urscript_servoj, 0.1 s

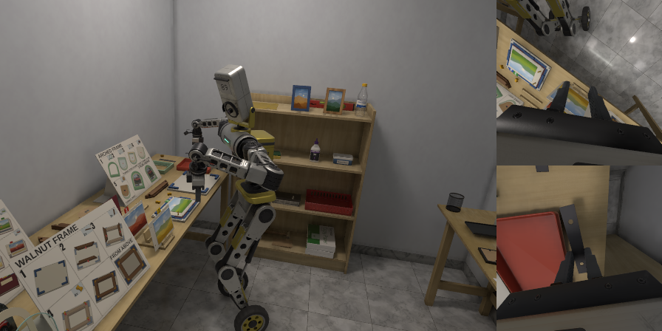R joints 96 121 -106 83 -92 79 -14, 124 -677 70, 0 -1 -100, -39 -92 1, 21. L joints 80 86 -63 110 111 -103 17, 338 368 238, -5 -26 -96, 19 95 -26, 36. Torso joints 399. Base. Camera 611 1634 846, -34 -88 -34, -94 34 6
servoj([1.6709, 2.1198, -1.8418, 1.4529, -1.6091, 1.3753, -0.2497]) # right
rq_move(206) # right
servoj([1.3983, 1.4973, -1.0959, 1.9140, 1.9312, -1.7916, 0.2998]) # left
rq_move(172) # left
set_torso([0.399])
set_base([0.000, 0.000, 0.0000])

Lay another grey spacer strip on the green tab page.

servoj([1.6252, 2.1525, -1.7515, 1.6336, -1.6111, 1.4396, -0.0903]) # right
rq_move(254) # right
servoj([1.3978, 1.4971, -1.0963, 1.9139, 1.9309, -1.7906, 0.2996]) # left
set_base([0.000, 0.000, -0.0001])
